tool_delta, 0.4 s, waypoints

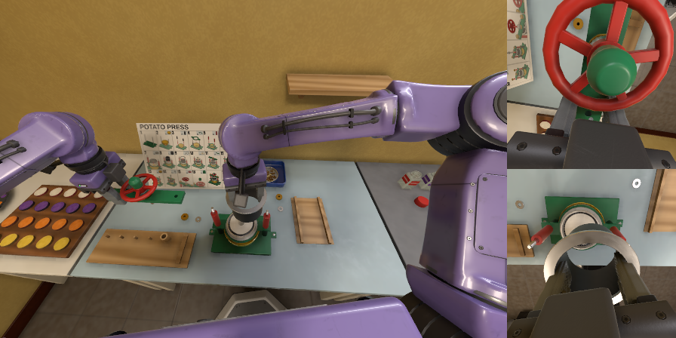R -19 401 247, 1 100 0, 99 -1 16, 61. L -365 405 262, 0 100 0, -4 0 -100, 35. Base. Head -6 49. Camera 669, 0 75 66, 100 0 0

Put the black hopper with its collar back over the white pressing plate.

R506476562501501501504 L501499499500501500465 B500500500 E500500
